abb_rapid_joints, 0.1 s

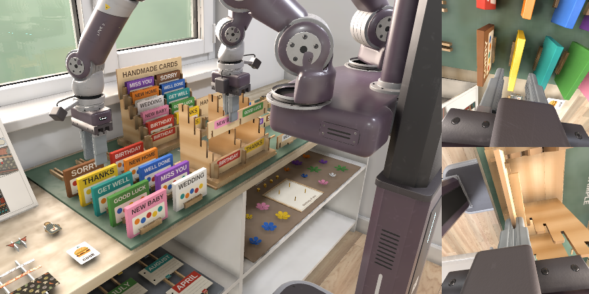R joints -48 33 16 104 -3 30 -39, 317 89 934, -1 -4 -100, 100 0 -1, 4. L joints 29 49 16 80 -3 34 -116, 466 423 885, 0 3 -100, -100 -1 0, 36. Torso joints 745. Base. Camera -298 857 1289, 59 -69 -42, -76 -65 1
T_ROB_R: MoveAbsJ [-48.1,32.7,15.8,103.9,-3.0,29.6,-39.2], vmax, fine, tool0;
T_ROB_R: g_MoveTo 3.8;
T_ROB_L: MoveAbsJ [29.1,48.6,15.9,80.2,-3.0,34.2,-116.1], vmax, fine, tool0;
T_ROB_L: g_MoveTo 35.5;
Set_torso [745.4];
Set_base [0.0,0.0,0.0];

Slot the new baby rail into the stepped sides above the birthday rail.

T_ROB_R: MoveAbsJ [-48.5,34.2,15.7,102.3,-2.5,29.4,-39.3], vmax, fine, tool0;
T_ROB_R: g_MoveTo 0.0;
Set_base [-0.1,0.1,0.0];
